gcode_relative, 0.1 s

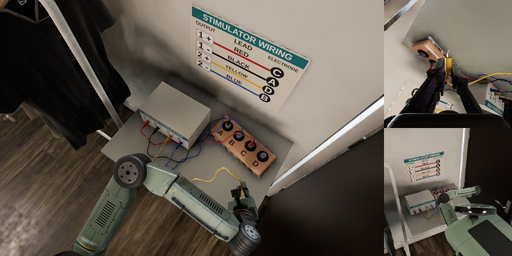R 691 -352 115, 70 15 -70, -54 76 -37, 11. Base. Camera 441 -267 1020, 39 19 -90, 44 -90 0

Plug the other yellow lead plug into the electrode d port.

G91 G1 X10.7 Y0.2 Z2.0 A1.7 B-2.7 C-2.5 S0.1
